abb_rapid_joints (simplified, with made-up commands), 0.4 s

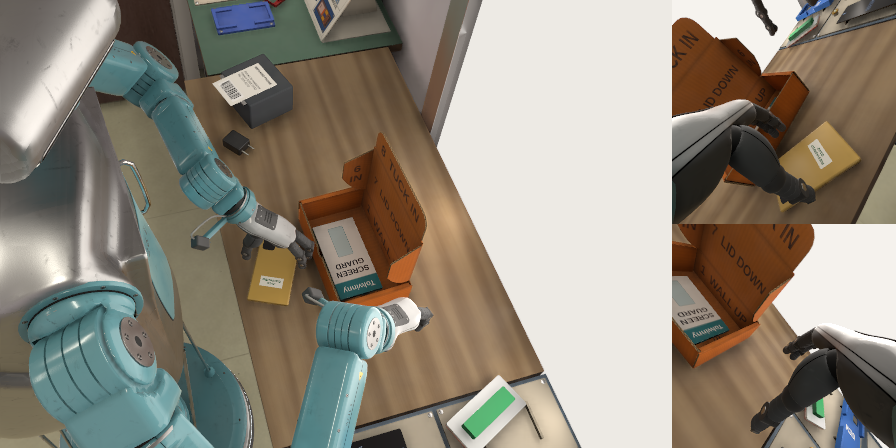R joints 28 49 -39 126 30 -77 43, 435 -218 926, -1 1 -100, 98 18 0, 96, tips 15 -9 124, 21 102 125, 4 102 126. L joints 40 29 -81 124 7 -78 59, 332 21 854, 1 0 -100, -87 49 -1, 87, tips 15 5 124, 21 -98 125, 4 -98 125. Torso joints 356. Base. Camera 148 -522 1883, 26 47 -84, 92 -39 6
T_ROB_R: MoveAbsJ [27.6,49.4,-38.6,126.3,29.7,-76.5,43.1], v10, fine, tool0;
T_ROB_R: g_MoveTo 96.0;
T_ROB_R: Set_thumb [14.9,-9.1,124.0];
T_ROB_R: Set_index [20.9,101.9,125.5];
T_ROB_R: Set_middle [4.1,102.1,125.5];
T_ROB_L: MoveAbsJ [39.8,29.2,-81.1,124.0,7.3,-78.1,58.7], v10, fine, tool0;
T_ROB_L: g_MoveTo 87.1;
T_ROB_L: Set_thumb [15.3,4.5,124.2];
T_ROB_L: Set_index [21.1,-97.5,125.2];
T_ROB_L: Set_middle [4.3,-97.6,125.3];
Set_torso [356.3];
Set_base [0.0,0.0,0.0];

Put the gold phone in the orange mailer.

T_ROB_R: g_MoveTo 95.9;
T_ROB_R: Set_thumb [15.0,-9.1,124.0];
T_ROB_R: Set_index [21.2,101.3,125.6];
T_ROB_R: Set_middle [4.0,102.2,125.5];
T_ROB_L: MoveAbsJ [38.4,29.8,-82.3,121.0,6.0,-73.4,57.7], v60, fine, tool0;
T_ROB_L: g_MoveTo 87.5;
T_ROB_L: Set_thumb [15.4,5.0,124.2];
T_ROB_L: Set_index [21.0,-97.6,125.2];
T_ROB_L: Set_middle [4.4,-97.6,125.2];
